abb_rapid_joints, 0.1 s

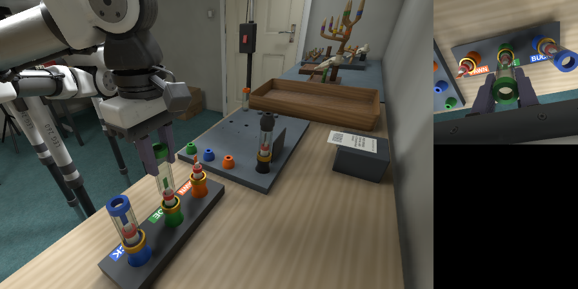R joints 70 103 -74 99 -75 103 -149, 703 -155 179, 0 0 -100, 3 -100 0, 29. Torso joints 543. Camera 947 -325 387, -50 68 -54, 82 57 -4
MoveAbsJ [70.0,102.5,-74.0,99.3,-74.6,103.2,-149.1], vmax, fine, tool0;
g_MoveTo 28.7;
Set_torso [542.5];

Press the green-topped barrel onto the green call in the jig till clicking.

MoveAbsJ [70.0,102.4,-74.0,99.6,-74.7,103.0,-148.9], vmax, fine, tool0;
g_MoveTo 16.8;
